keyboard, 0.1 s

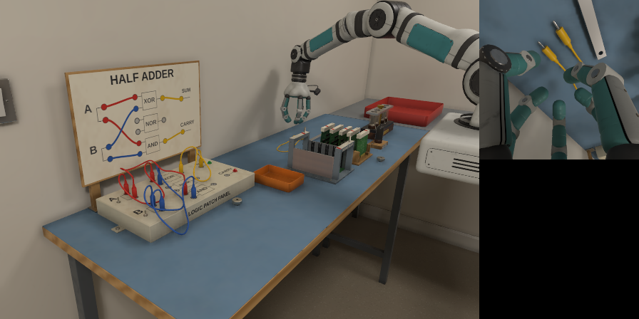R 225 355 1424, -7 99 -13, -48 -15 -87, 53, tips 0 -47 147, 21 -7 147, 17 23 147, -16 23 146, -21 -7 147. Base. Camera 440, 0 35 94, 100 -1 0

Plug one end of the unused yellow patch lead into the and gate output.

> f3 x1
